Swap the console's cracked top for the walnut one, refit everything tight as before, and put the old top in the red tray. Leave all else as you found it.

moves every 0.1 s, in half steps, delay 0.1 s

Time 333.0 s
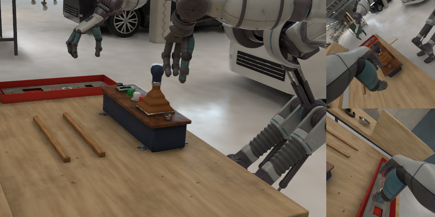C519 R423606738500600500412500453079t521508653i530608655m505608655e504539850 L516585573501600500550499414054t522479654i530405655m506405655e633533567

L527524424500402503500
L521530430497404503500
L519536436497408503500
L518540443497412503500
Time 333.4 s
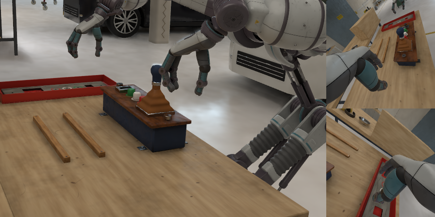C519 R423606738500600500412500453079t521508653i530608655m505608655e504539850 L521591558501600501595500469054t522479654i530405655m506405655e653553565

L515550451497414500500
L513554460497414500500
L507556474496420502500
L504550487496434502500
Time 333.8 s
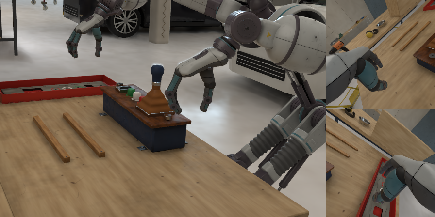C519 R423606738500600500412500453079t521508653i530608655m505608655e504539850 L523603549500600502595500532054t522479654i530405655m506405655e659573565

L503530494496464499500
hold
hold
L500500500497500500500
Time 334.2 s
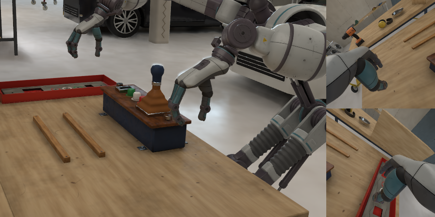C519 R423606738500600500412500453079t521508653i530608655m505608655e504539850 L524606548500600501588500547054t522479654i530405655m506405655e659574566

hold
hold
hold
hold
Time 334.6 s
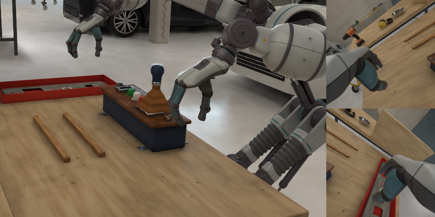C519 R423606738500600500412500453079t521508653i530608655m505608655e504539850 L524606548500600500588500547054t522479654i530405655m506405655e659574566

hold
hold
hold
hold
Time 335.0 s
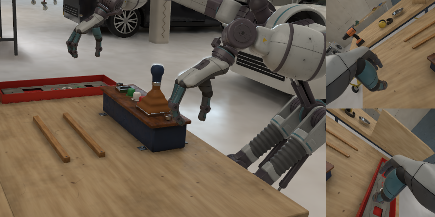C519 R423606738500600500412500453079t521508653i530608655m505608655e504539850 L524606548500600500588500547054t522479654i530405655m506405655e659574566

hold
hold
hold
hold
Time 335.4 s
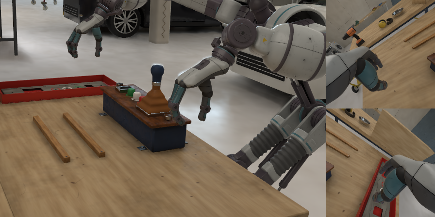C519 R423606738500600500412500453079t521508653i530608655m505608655e504539850 L524606548500600500588500547054t522479654i530405655m506405655e659574566

done
